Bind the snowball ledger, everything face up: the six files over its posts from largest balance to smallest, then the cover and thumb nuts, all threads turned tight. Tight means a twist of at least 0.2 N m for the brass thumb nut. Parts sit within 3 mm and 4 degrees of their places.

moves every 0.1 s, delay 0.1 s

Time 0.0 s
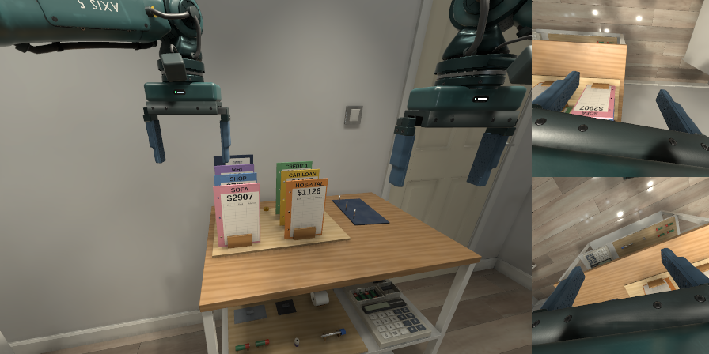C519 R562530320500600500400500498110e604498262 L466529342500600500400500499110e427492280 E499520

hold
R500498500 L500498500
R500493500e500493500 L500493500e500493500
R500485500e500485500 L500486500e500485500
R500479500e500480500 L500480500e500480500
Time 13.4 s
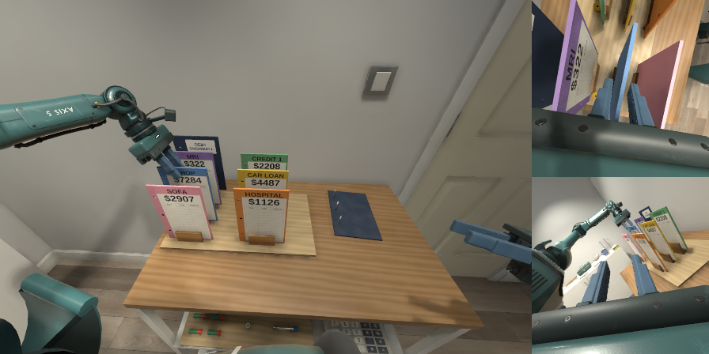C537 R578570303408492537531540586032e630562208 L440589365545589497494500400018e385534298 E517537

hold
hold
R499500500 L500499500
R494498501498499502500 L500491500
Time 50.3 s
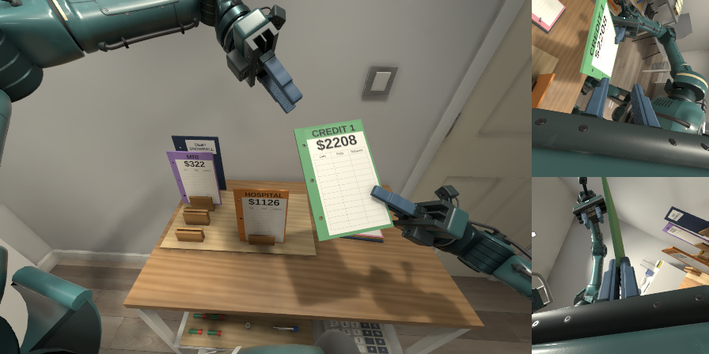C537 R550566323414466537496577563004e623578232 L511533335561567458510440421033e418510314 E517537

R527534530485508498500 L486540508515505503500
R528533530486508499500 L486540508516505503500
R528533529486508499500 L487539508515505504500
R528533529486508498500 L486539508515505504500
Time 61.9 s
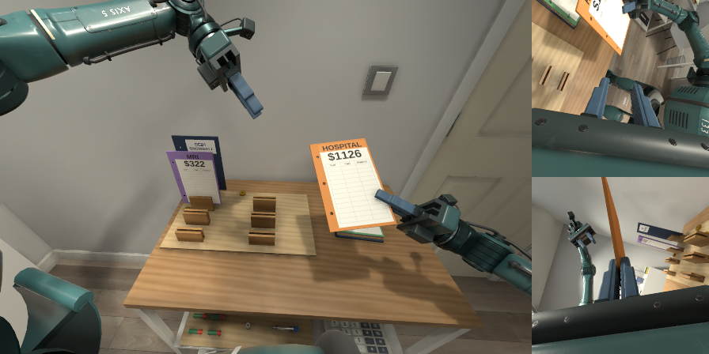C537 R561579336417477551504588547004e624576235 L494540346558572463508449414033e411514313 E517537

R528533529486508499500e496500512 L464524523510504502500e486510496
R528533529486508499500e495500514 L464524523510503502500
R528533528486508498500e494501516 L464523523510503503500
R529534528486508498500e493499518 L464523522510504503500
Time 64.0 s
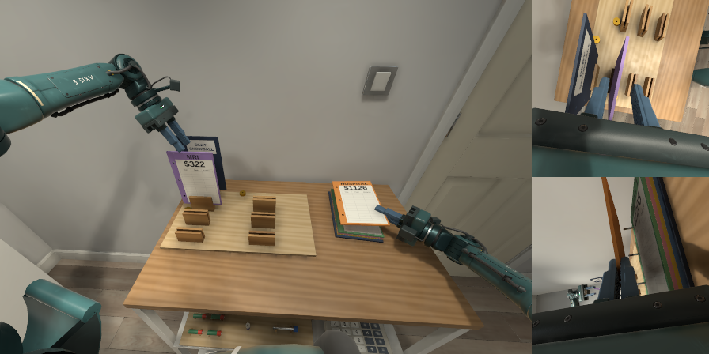C537 R588623366433507574511599500004e605583262 L440576381545589496494499400033e397530310 E517537

R500504500 L499522501
R500505500 L499519501501500500500
R499505500 L499514501
R500505500500500499500 L500507500
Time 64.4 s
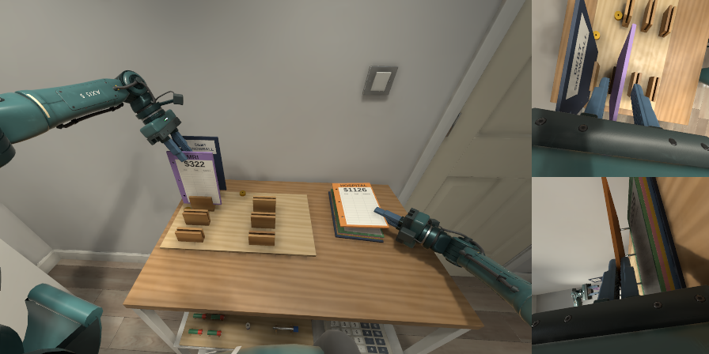C537 R588625366433507574510599500004e603584263 L440585381545589497494499400033e397533310 E517537

R500506500500500497500 L500502500
R499505500500500495500 L500500500
R499504500500500494500
hold
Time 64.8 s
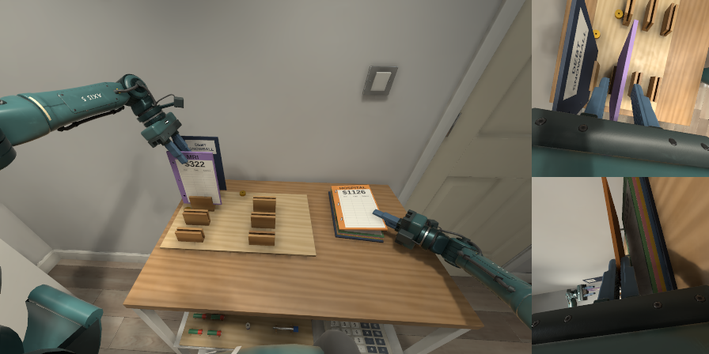C537 R588627366434511574516599499004e602585264 L440586381545589497494500400033e397534310 E517537

R500500500
hold
hold
R500500500500500500515 L500500500500500500468
hold
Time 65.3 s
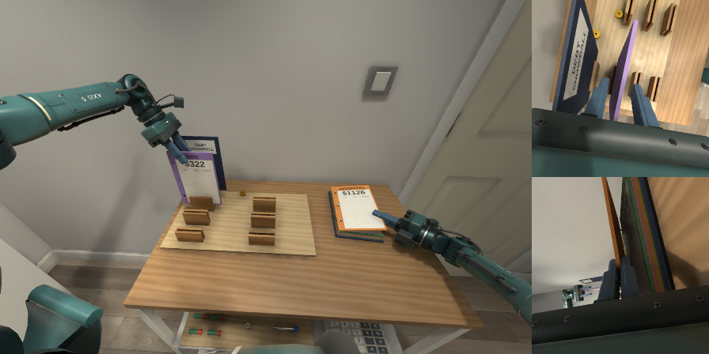C537 R588628367434513574518598499004e603584263 L440586381545589497494500400033e397534310 E517537

hold
hold
hold
hold
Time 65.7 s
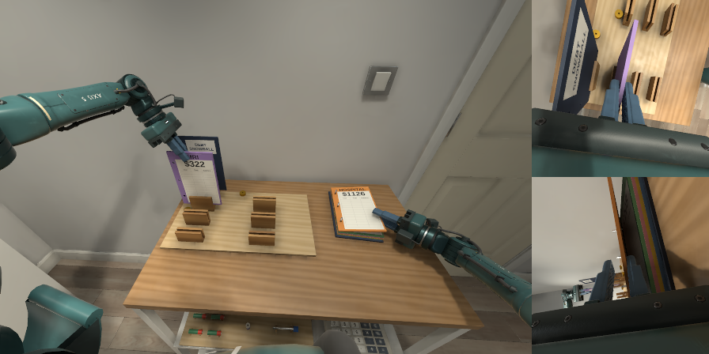C537 R588628367434513574518598499019e603584263 L440586381545589497494500400005e397534310 E517537

hold
hold
R502500497 L500495500
R506499492 L500486500
R512499487 L501474500
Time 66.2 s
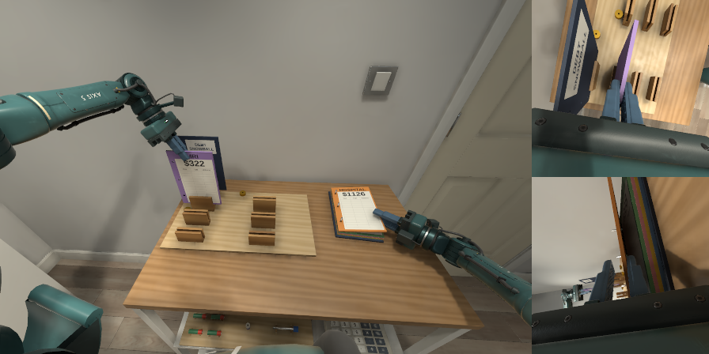C537 R588628365434513574518598499019e603584263 L440585381545589497494499400005e397534310 E517537

R517500482 L502462499e504485500
R514492476502499500500 L510460493497499499500e505483499
R505478472505497501500 L524466484494498498500e504485499
R493467470509495502513 L535473476491498498500
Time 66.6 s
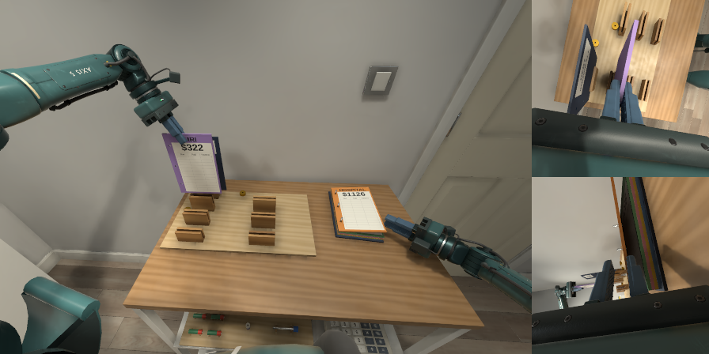C537 R594625357433511574518598501019e611583255 L443569379546589495495496400005e398528309 E517537

R480462471513493502500 L541478473490497498500
R472460471515491503500e515492474 L543482472489496498500
R470460471515491503500 L543482472489496497500
R470460471515491503500 L543482472489496497500
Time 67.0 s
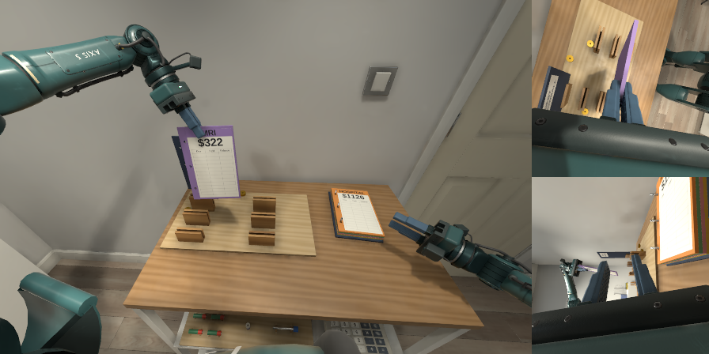C537 R585608344426495567514597522032e620579240 L461560367549586483500481402005e400524310 E517537

R470460471516490503500 L543482472489496497500
R471460471516490502500 L543482472489497497500e511490503
R471460471515491502500 L543482472489497497500e513488503
R471460470515491503500 L543482472489496498500
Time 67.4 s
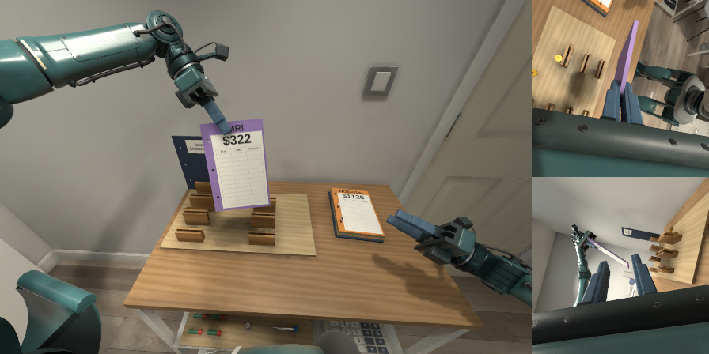C537 R572590330418478553506589546032e624577231 L481552354553580472505464407005e404520311 E517537

R472460470515491503500 L543482472490496498500
R472461470515491503500 L543481473490496497500
R472461469516491503500e503494496 L543481473489496497500
R475465473514492502500 L543482472489497497500
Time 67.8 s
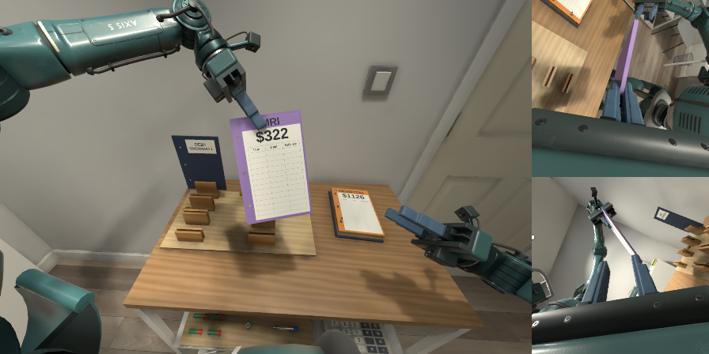C537 R559572317413464535495576565032e626575227 L500543342558573463509449414005e410516313 E517537

R481474480510494501500 L543482473489497497500e520490505
R489484487506496501500 L538484476490497498500e518490503
R496494495503498501500 L529487481493497498500
R499499499 L517492489496498498500
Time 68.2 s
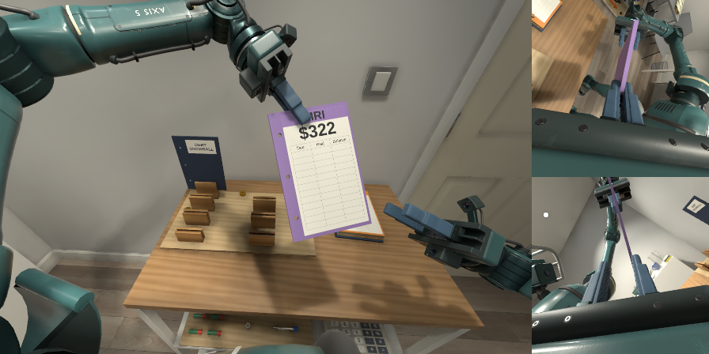C537 R552563309412459523489566574032e626573226 L518536330562564455511436424005e419512316 E517537

L506496496498499499500
L501499499
L500500500
hold
R497496502
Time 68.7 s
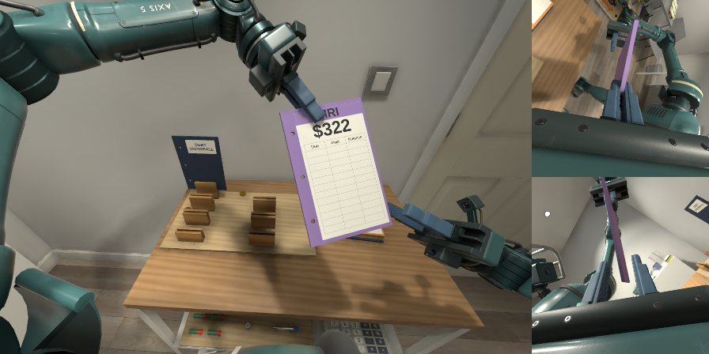C537 R552563309412459523488566574032e626574226 L521535328563563455512434426005e421511316 E517537

R490488506
R483483508501500499500
R479484508
R479487506
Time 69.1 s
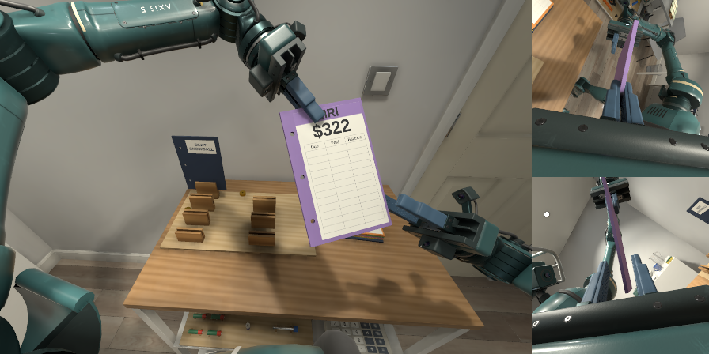C537 R548558311412459522489565575032e626574229 L521535328563563455511434426005e421511316 E517537

R484491504
R490495502
hold
L500500500499500500500
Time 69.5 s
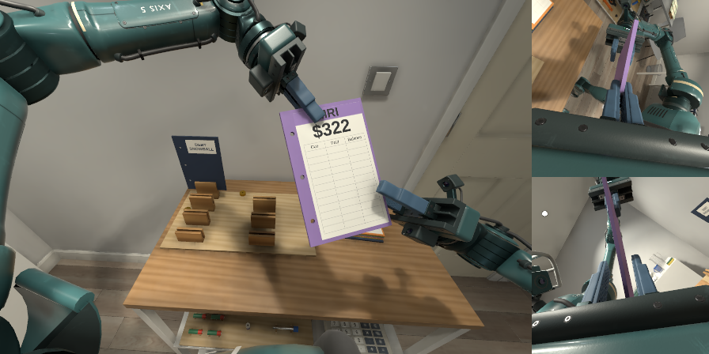C537 R541554313411459522489565575032e624575233 L521535328563563455511434426005e421511316 E517537

R500500500500500500468
hold
L500499500
hold
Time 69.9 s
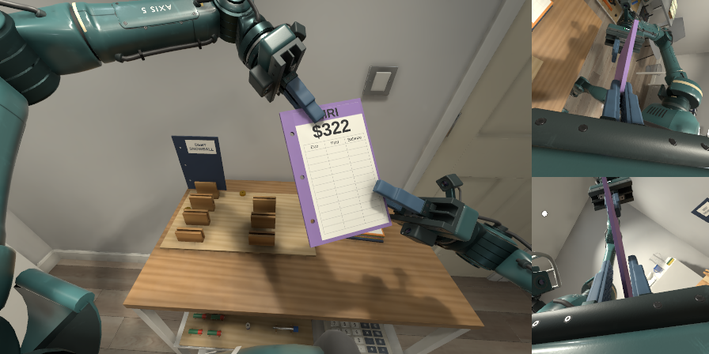C537 R541554313411459522489565575019e624575234 L521535328563562454512434426005e421511316 E517537

hold
hold
R500500500500500500500 L500500500501500500514
L500500500
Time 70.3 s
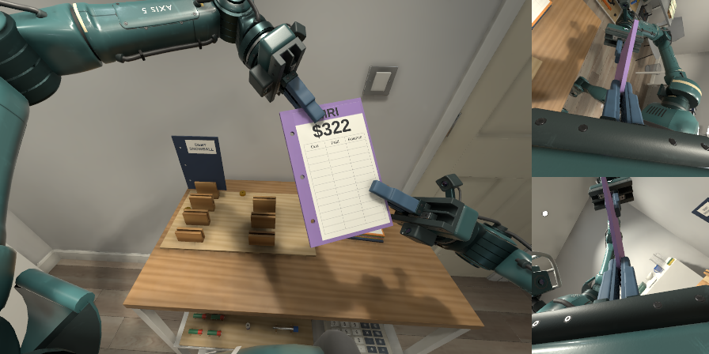C537 R541554313412459522489565575004e624575234 L521535328563562454511433426005e421511316 E517537

hold
hold
L499499501500499500514
L492493506
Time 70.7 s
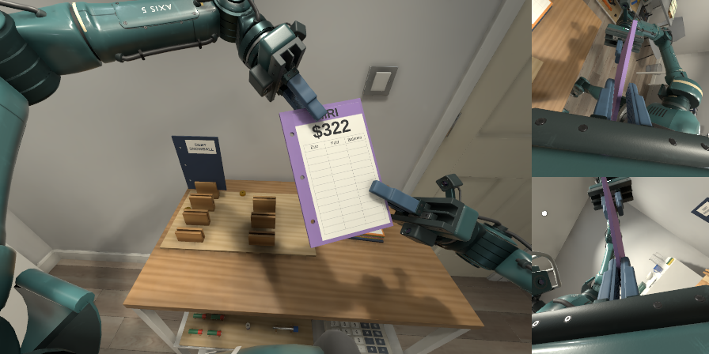C537 R541554313411459522489565575004e624575234 L521535328563562454511434426019e421511316 E517537

R501500501 L485486510
R506507507497501500500 L482482512
R512515514494503500500 L482484513
R520523521490506499500 L483494513502501501500
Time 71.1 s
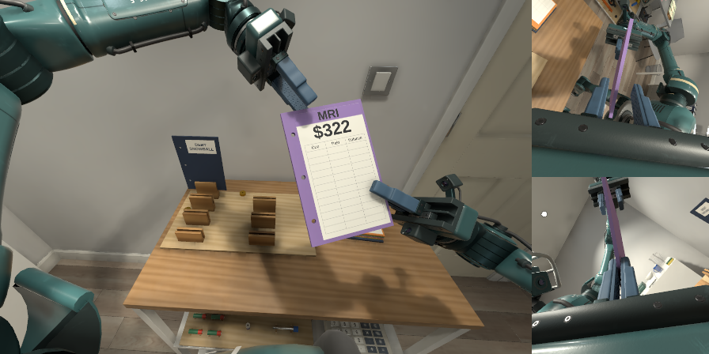C537 R542555314411460523489567574004e624575234 L515530332564562455512434426033e420511315 E517537

R525529527487508499500 L483506514504502501500
R527533530486508499500 L477514519506503502500e494503499
R527534530486508498500 L471518526508503502500
R527533529486508498500 L468518528509503502500
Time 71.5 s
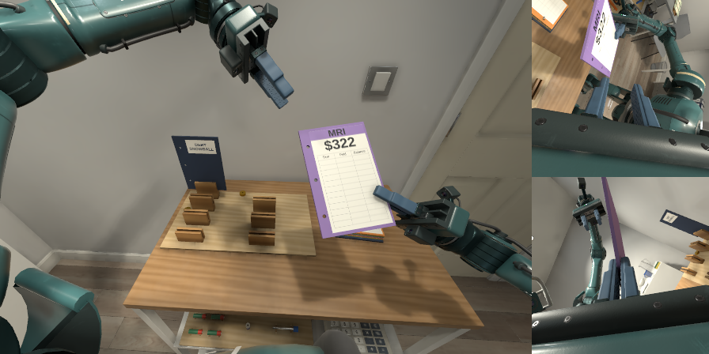C537 R552568325414467539497579561004e624576233 L506531339561566457511439422033e417512315 E517537

R527532529486508499500 L467519527509503502500
R528533529486508499500e499496510 L468519527509503502500
R528533529485508498500e498497512 L468519528509503502500
R528533529486508498500e496500513 L468519527509503503500
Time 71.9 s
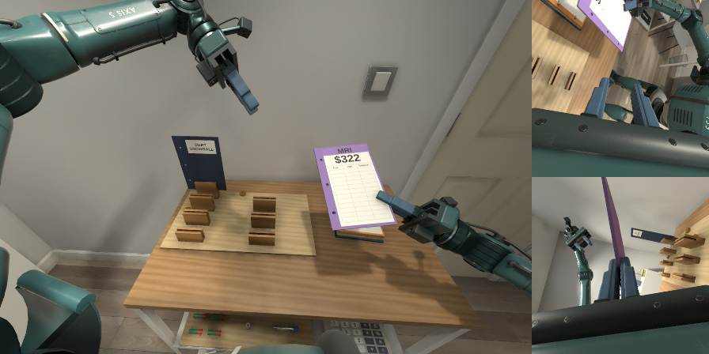C537 R564583339419480555506591542004e624575237 L492539352558573464508450414033e414516315 E517537

R527534529486508499500 L468519527510503503500
R528533529486509499500 L468518527510503502500
R528533528486509498500 L468518528509503502500e499505502
R526534527487508498500 L468519528509503502500e500504502
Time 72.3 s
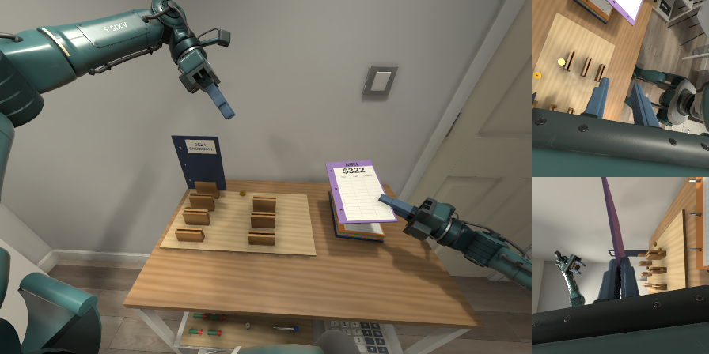C537 R576597352426495567512597520004e621575244 L478547364554579472505464407033e411519315 E517537

R524535525488506499500 L469518527509503502500
R518535521492505501500 L468519527509503502500
R511533517496503503500 L468518528509503502500
R504527511 L468518528509503503500
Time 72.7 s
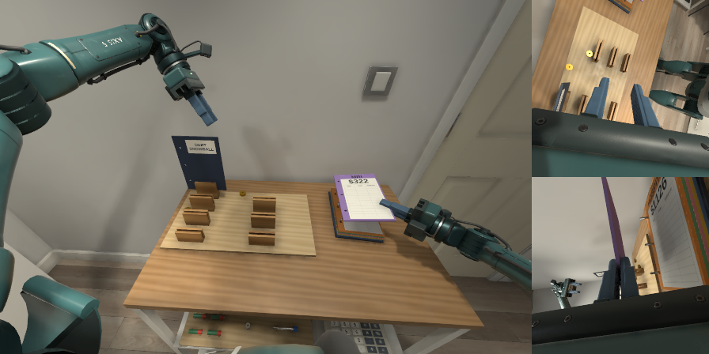C537 R587613363433509574514599501004e614577254 L463556377551584481501477403033e412522317 E517537

R502519507500501502500 L469518528510503503500
R501510503 L469518527510503502500
L469517527509503502500
L475514522507503502500
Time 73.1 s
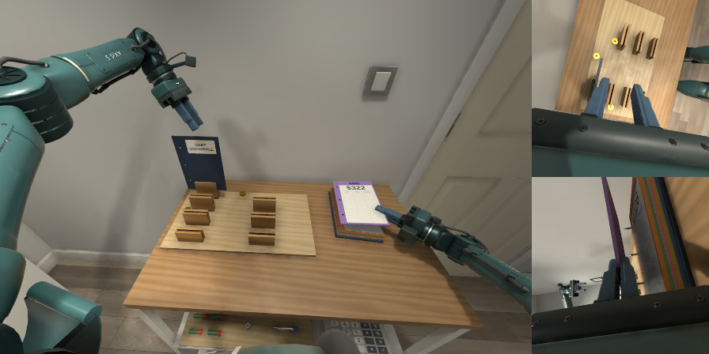C537 R588622366433507574511599500004e605583262 L449564389547588491497491400033e416526320 E517537

L483510515505502501500
L492505508503501501500
L498501503
hold
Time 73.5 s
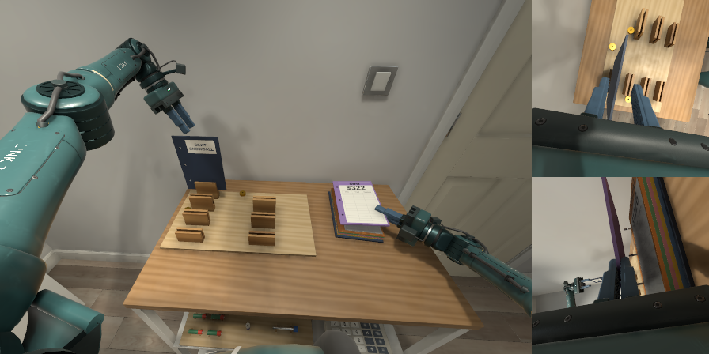C537 R588622366434507574511599500004e605583262 L441569396546589496494499400033e427531324 E517537

hold
R500501500 L500506500e490500496
R500503500500499500500 L500513501
R500504500 L499519501501499500500
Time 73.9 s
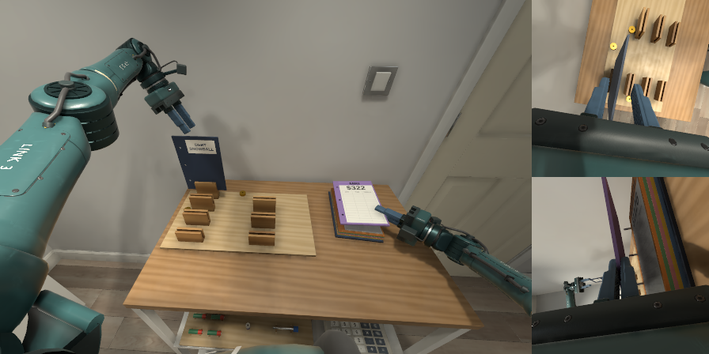C537 R588622366434507574511599500004e605583262 L441570396545589497493500400033e427531325 E517537

R501504501 L501523501502500499500
R500505500 L500520500
R499505500 L501515501
R500506500 L501508500
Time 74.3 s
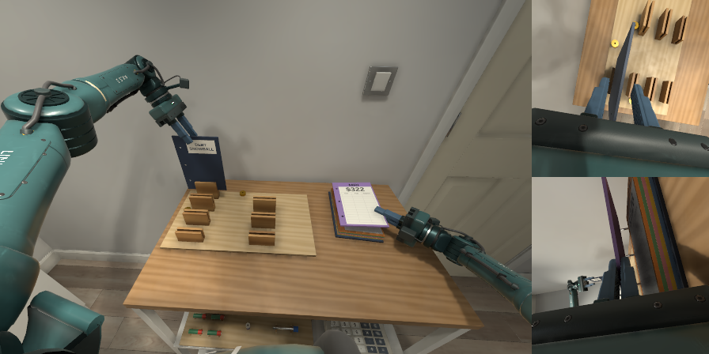C537 R588624367433508574511599500004e603584264 L441579397546589498494501400033e419534323 E517537

R500506500
R499504500500500497500
R500502500500500495500
R500500499500500497500
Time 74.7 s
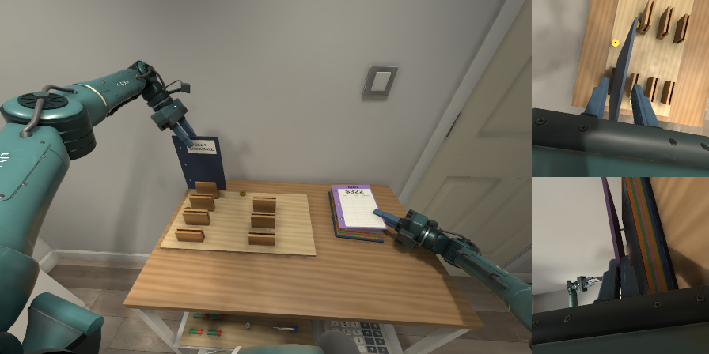C537 R588627367433509574513599499004e601585265 L441581397546589498494501400033e418535322 E517537

R500499499500500499500
hold
hold
hold
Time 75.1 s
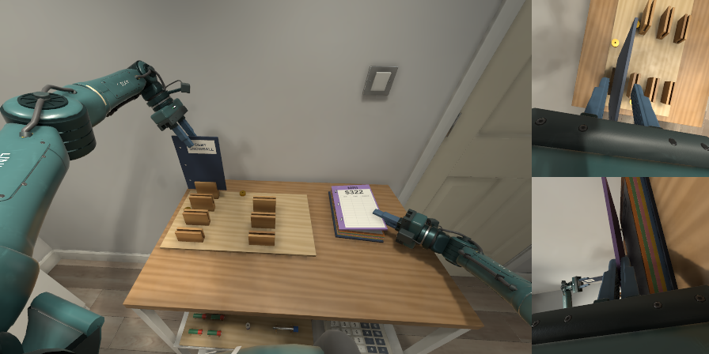C537 R588627367433511574516599499004e603584264 L441581397546589498494501400033e418535322 E517537

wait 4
R499499500500500500511 L500500500500500500468
hold
hold
hold
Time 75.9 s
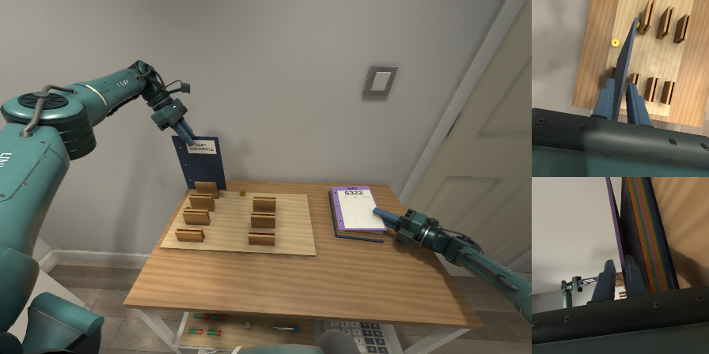C537 R588627367433512574516599499015e603584264 L441581397546589498494501400014e418535323 E517537

hold
hold
R503500497 L500495500
R507500493 L500487499
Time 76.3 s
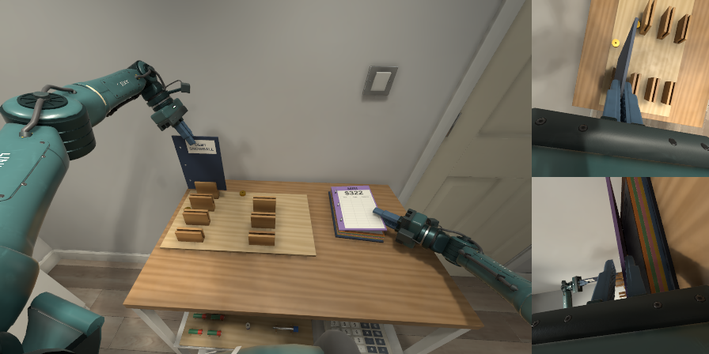C537 R588627366433511574516599499015e603584264 L441581397546589498494501400004e418535322 E517537

R512500487 L500475499
R516500481 L500464498
R514492476502499501500 L509462492498499500500
R506478473506497501500 L521467482495498499500
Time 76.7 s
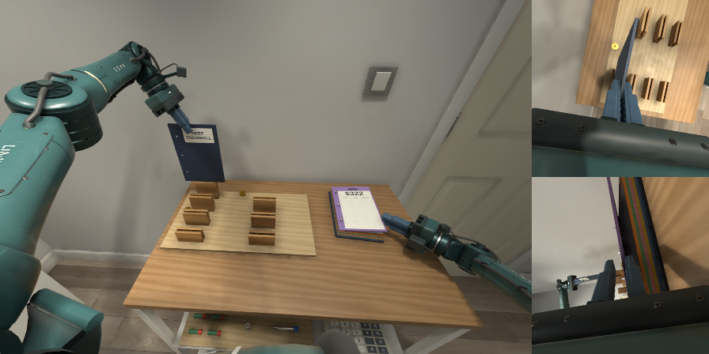C537 R593627360433511574516599499015e608583258 L441568396546589498494501400004e422531323 E517537

R494468470509495501517 L529474474492497498500
R480463471512493502500e522489469 L534481469491497498500
R472461472515491502500 L537486468490497498500
R471460471516491502500 L538487468490497497500
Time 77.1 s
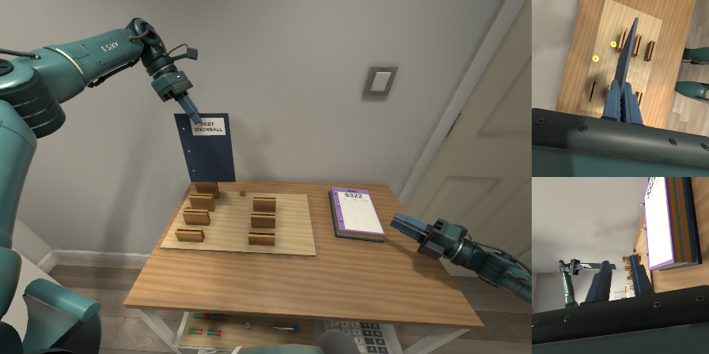C537 R589612347427499569513598516031e619579244 L455558384547587489498489401004e414523318 E517537

R471460471516491502500 L538486468490497497500e493492493
R471460471515491503500 L539486468490496497500e497491496
R472460470515491503500 L539486468489496498500e500493497
R472461470515491502500 L538486468490497498500e501494498
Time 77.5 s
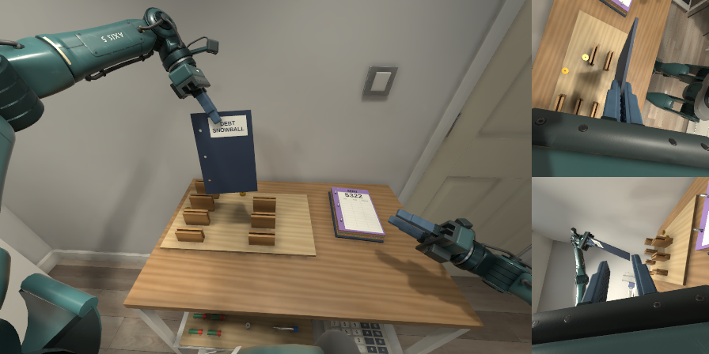C537 R576594334420481556507591540032e624577234 L472552370551583479503473404004e411520315 E517537

R472461471515491502500 L538486468490497497500e502493498
R472460470516491502500 L538486468490497497500
R472460470516491503500 L538486468490497498500
R472462470515492503500 L539485468490497498500
